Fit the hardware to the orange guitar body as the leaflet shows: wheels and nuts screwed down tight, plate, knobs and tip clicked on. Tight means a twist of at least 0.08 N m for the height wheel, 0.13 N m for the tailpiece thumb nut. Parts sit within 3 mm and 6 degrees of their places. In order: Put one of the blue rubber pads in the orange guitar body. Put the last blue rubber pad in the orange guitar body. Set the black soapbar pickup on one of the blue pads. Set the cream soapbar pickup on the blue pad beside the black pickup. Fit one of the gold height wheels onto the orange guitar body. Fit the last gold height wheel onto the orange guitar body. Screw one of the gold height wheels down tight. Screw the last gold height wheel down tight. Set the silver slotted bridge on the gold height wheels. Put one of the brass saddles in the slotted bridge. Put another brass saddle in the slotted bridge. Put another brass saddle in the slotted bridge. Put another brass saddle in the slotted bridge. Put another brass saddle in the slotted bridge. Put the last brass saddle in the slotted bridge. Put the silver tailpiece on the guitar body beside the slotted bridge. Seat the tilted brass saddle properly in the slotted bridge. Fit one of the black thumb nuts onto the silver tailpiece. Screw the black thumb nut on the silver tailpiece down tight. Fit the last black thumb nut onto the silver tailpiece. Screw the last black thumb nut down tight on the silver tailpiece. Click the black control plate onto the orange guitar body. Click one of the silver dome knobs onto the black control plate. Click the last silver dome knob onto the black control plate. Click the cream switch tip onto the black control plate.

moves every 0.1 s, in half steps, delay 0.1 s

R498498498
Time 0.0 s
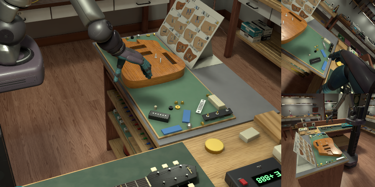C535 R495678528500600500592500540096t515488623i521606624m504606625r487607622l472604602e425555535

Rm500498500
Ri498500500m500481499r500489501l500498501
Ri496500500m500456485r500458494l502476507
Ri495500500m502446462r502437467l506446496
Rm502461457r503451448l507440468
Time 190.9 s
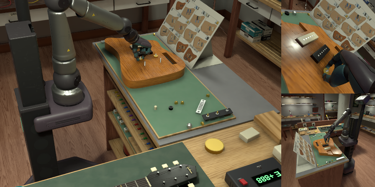C535 R503724642501600500580499559007t515532624i515562625m507545563r490542556l478542551e424626576

R500500498498560498500
R500500496500562498500
R500500496500570498500
R500500496500592500500
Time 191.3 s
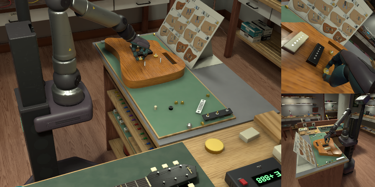C535 R503724642501600500595499530007t515532624i515562625m507545563r490542556l478542551e425626577

R500498498500614500500e522506584
R500498498500628500500
R500498500498632498500
R500498498498634498500
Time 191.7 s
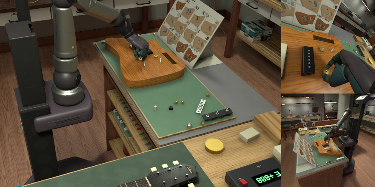C535 R503724642501600500596499471007t515531624i515562625m507545563r490542556l478542551e428627588

R498500500500634500500
R498500500500634500500t505508498i501492498r499501500
R500500502500622500500
R500500502500582502500t507508498
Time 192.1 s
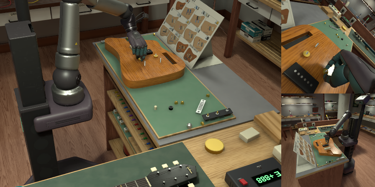C535 R503724642501600499548499412007t511531624i516561625m507545563r490543556l478542551e433632608

hold
R500500498502512502500
hold
hold
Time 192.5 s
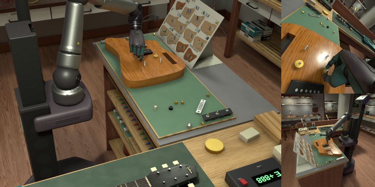C535 R503724642500600498514498401006t513532624i515561625m507545563r489543556l478542551e437636616

R504500500502456500500t505506499i501492498
R504500500502410500500t502503499i500497499
R504500498502372502500t500499500i500501500
R502500500500368502500t500498500i500502500
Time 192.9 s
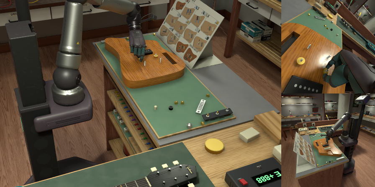C535 R503724642501600498533498405007t514531624i515562626m507545563r489543556l478542551e435634612

R498500498500404500500t499496500i500504500
hold
R498500500
Rt501500500i500502500m500499505r500500503l500499503
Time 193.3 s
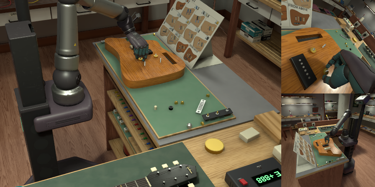C535 R503724642501600499580499440013t513527624i515566626m507545563r489543556l478542551e430629598

R500500498500498500500l500498504
Rm500500502
Rm500500502r500499501
Rr500499501
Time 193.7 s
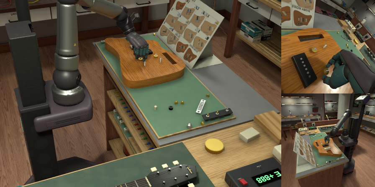C535 R503724642501600499582499442013t514527624i515567626m507544567r490543559l478540555e430628597

Ri499501500
Rr500499501
hold
R500500498
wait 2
Rt501503501i501495500m499500506r500499505l501499504
hold
Rt501504500i501494500
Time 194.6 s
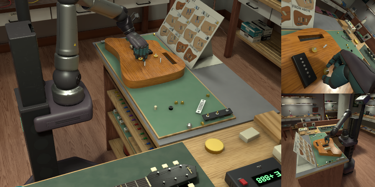C535 R503724642501600499582499442013t514527624i515567626m507543570r490541562l478539556e430628597

Rt501506500i500495500
Rt501505499i500496499
Rt501510497i501490496m500500498r500500498l500501499
Rt502517494i503483493m500500497r500500497l501500497
Rt502518494i503482493m500500497l501501497
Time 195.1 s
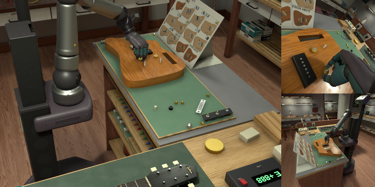C535 R503724642501600499582499442007t514531624i515563625m506544574r490540565l478539559e430628597

Rm500500497r500500497
Rm500500497r500500497l501501498
R500500498500508500500m500500497l500500498
R500500498502524500500m500500497r500501497l500500498
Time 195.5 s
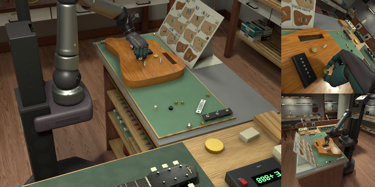C535 R503724642501600499582499442006t514532624i516562625m506544569r490540561l479540555e430628597

R500500498502538500500
R500500498500546500500t504517494m500500497r500501497l500501498
R498500498500550500500
R500500498500550500500i503483494m500500497r500501498l500501498
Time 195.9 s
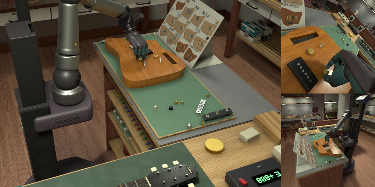C535 R503725642501600499568499426006t513532624i516562625m506544566r490541558l478540553e431630602

R500500498500550500500
R500500498500548500500
R500500498500540500500t505516495m500501499r500501499l500501499
hold
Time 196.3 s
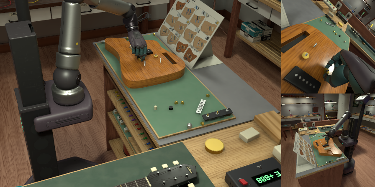C535 R504725642501600499544499410005t512533623i517561625m506544563r490542556l478541551e434632609

hold
Rt507516495
hold
hold
R498500498500516500500t508517495
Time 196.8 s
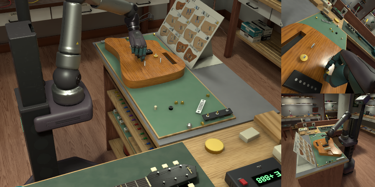C535 R504725642501600499538499407006t512533623i517561625m506545563r490543556l478542551e435633611

R498500498500530500500
R498500498500542500500
R498500498500542500500
R498500498500530500500
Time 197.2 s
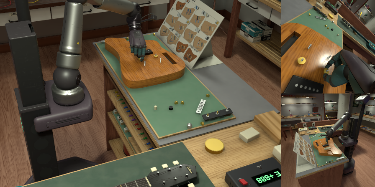C535 R503725642500600499522499402006t512533624i517561625m506545563r490543556l478542551e436635614

Rt509517494i501484494
hold
hold
R498500498500514500500
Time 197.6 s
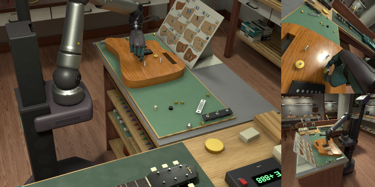C535 R503725642500600499513499401006t513533623i516562625m506545563r490543556l478542551e437636616

R496500498500528500500
R496500498500538500500
R498500498502536500500
R502500498502526500500
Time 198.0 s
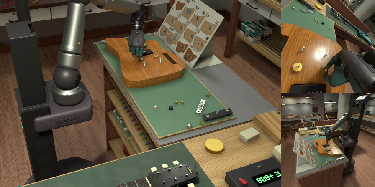C535 R502725642500600499498499400005t515533623i515562625m506545563r490543556l478542551e439638618

hold
R502500498500506500500
hold
hold
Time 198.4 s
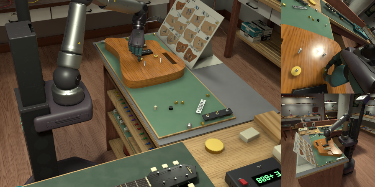C535 R502725642500600499489499401005t515533623i515561625m506545563r490543556l478542551e440639620

Rt506512497i502488497
Rt502504499i501496499
Rt500499500i500501500
Rt500497500i500503500
hold
R502500496t501498500
R502498496i500501500
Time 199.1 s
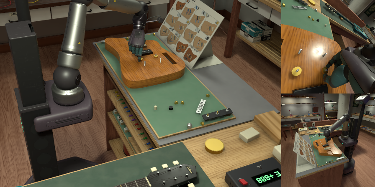C535 R503725642500600499489499401009t514531623i516564625m506545563r490543556l478542551e440639620

R502488496
R500474496t501499500i500501500
R500456498
R498448498t500498500m500499504r500500503l501499503
R500458498t500498501i499501501m500499506r500499504l500499503
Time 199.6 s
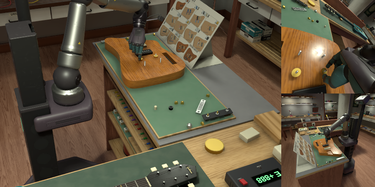C535 R503722642500600499489499401010t515530623i516565625m506545563r490543556l478542551e440638619

Rt500498501m500499504r500498507l501498505
R500492496i499501500m500500506l500499503
Rt500499500m500500505r500500504l501498503
Rm500500505r500500502l501499503
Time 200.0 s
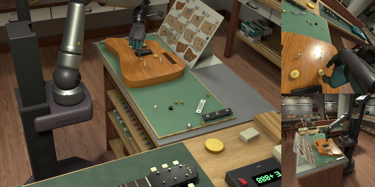C535 R503716642500600499489499401013t515527624i515567626m506544569r490541563l478540556e439637617

Rr500500502
Rt500499500i500502500
Rt500491502i500511502
Rt500477502i500525501
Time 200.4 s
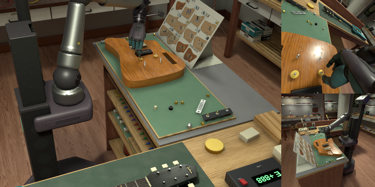C535 R503716642500600499489499401015t515526624i515569626m506543573r490541565l479539558e439637617

Rt500468500i500531499m500500501l500500501
Rt501471497i501525497r500500501
Ri501513497
hold
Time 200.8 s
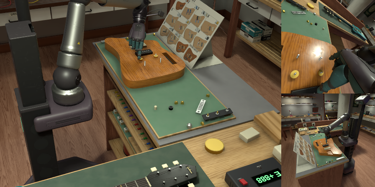C535 R503716642500600499489499401066t515492624i515603625m506543574r490541566l479539559e439637617

hold
hold
R516494478500494500500t500511501i500489501
R533490456500484500500t500516501i500489502
R559492422500472500500t500514498i500487499
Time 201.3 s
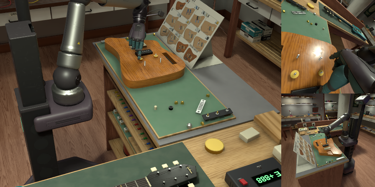C535 R503716642500600499490499401067t515490624i515602625m506543574r490541566l479539559e439637617

R575498400500462500500t500511493i500488490
R589508385500452500500t501512485i500488485
R594512378500444498500t501510485i501489485
R596516376498438498500t501511490i501490492
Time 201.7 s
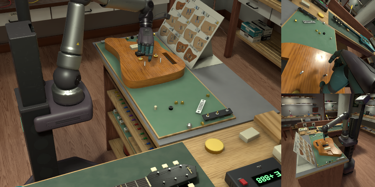C535 R515716627500600499509499400037t516510617i516582616m506543574r490541566l479539559e440634611

R596518374498434498500t500505496i500499498
R596522374498430498500t500506498i501496498m500500498r500500498l500500499
R596524374500430498500i501496499m499500500r500499500l500500501
R596524376500430496500t500503500m500500501
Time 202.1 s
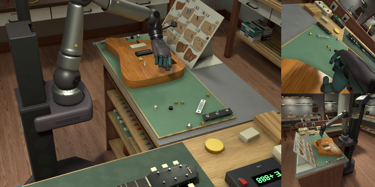C535 R532719607500600498545498411024t517520607i516575608m506544574r490541566l479539559e442631602

R596524376500432496500m500500501r500500501l500500501
R596526376500434496500t500501500i500498500m500500499r500500499l500500499
R596530376500438496500i499500501m500500499r499500500
R594532378500444496500t500502499i500497499
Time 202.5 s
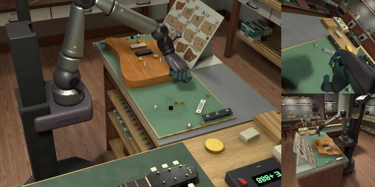C535 R549724587501600498576498435019t517523606i517570607m506544574r490540566l479539560e447631596

R591532382500454496500t501500500i500501500m500500501r500500501
R577532400500468496500t500499500i500501500
R559530422500480496500l500500501
R535522454
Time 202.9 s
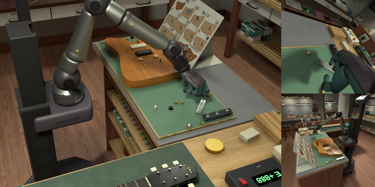C535 R564729567502600498591497460018t517524606i517570607m506543574r490540566l478539559e461634586

hold
hold
hold
hold
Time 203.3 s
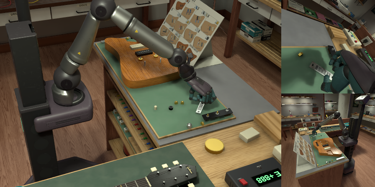C535 R569732562503600498593496463019t517523606i517571607m506543574r490540566l478539560e466636582

hold
hold
R498498502
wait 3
R498518498
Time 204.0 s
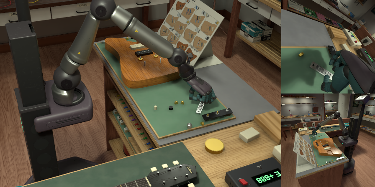C535 R569732562504600498593496463019t517523606i517571607m506543574r490540566l478539560e466636582

R498536498502500500500
R498548498
R500540498
R498526500500498500500
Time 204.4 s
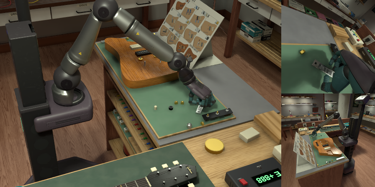C535 R569738562503600499593497463019t517523606i517571607m506543574r490540566l478539560e468637582

R498512500
hold
hold
Rt501504500i501495500
hold
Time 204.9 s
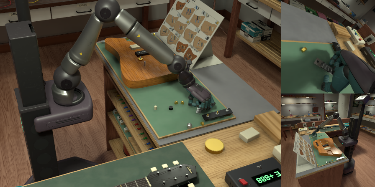C535 R569740562503600499593497464019t517523606i517571607m506543574r490540566l478539560e470638582

Ri500495500
Rt500503500i500495500
Ri500495500
Rt500502500i500501500
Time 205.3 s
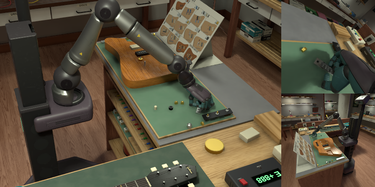C535 R569740562503600499593497464011t517528606i518564608m506543574r490540566l478539560e470638582

Rt500503501i500502500
Rt500504500
Rt500504500
Rt500501499i500498499r500500499l501500499
Rt501503498i501494498m500500498r500500498l501501498
Rt501507497i501491497m500500497r500500497l501500497
Rt501508497i501492497m500500497r500500497l501500497
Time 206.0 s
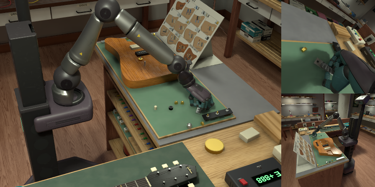C535 R569740562503600499593497464007t518531606i518564607m506543573r490540565l479539558e470638582

Rt501509497i502492497m500500497r500500497
Ri502491496m500500497r500500497l501500497
Rm500500497r500500497
Rm500500497r500500497l500500498
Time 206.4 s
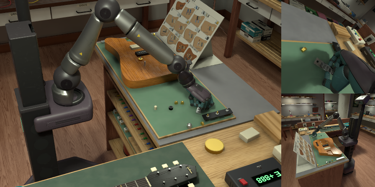C535 R569740562503600499593497464007t518532606i518563608m506544569r490540561l479539555e470638582

Rm500500497r500501497l500500498
hold
R495492507500498500500m500500497r500501498l500501498
R488476518500494500500
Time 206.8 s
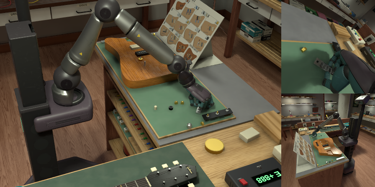C535 R569740562503600499593497464007t518532606i518563608m506544566r491540558l479539553e470638582

R472458540500480500500
R455444566500458500500m500501499r499501499l500501499
R440444588502436500500
R432450603502420500500
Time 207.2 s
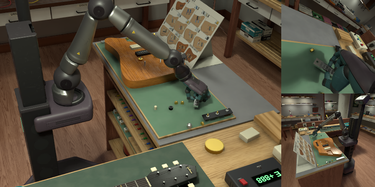C535 R564734570503600499598497478007t518532606i518563608m506544564r490541557l479541551e463635580

R428456607502410500500m500501499r500502499l500501500
R428460609500404500500
R428462609502400500500
R430466609502396500500
